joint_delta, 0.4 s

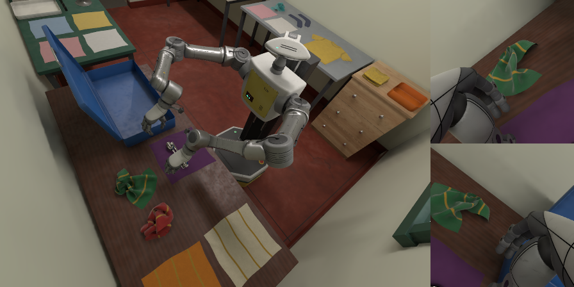R joints 85 51 -67 88 -117 75 -122, 716 -118 933, 3 0 -100, 100 0 3, 46, tips 13 19 134, 25 80 136, 6 82 135, -11 82 131. L joints 102 46 -111 106 54 -53 100, 725 87 859, 3 0 -100, -100 0 -3, 33, tips 15 -26 134, 26 -75 135, 7 -76 135, -11 -43 72. Torso joints 580. Base. Camera 905 474 1776, -40 -36 -84, -81 58 14

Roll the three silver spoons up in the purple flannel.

R475451479457454461515490t501506500i500497500m500495500r500494500 L481488500465491515489501t500500500i500499500m500500499r500500500 B500500500
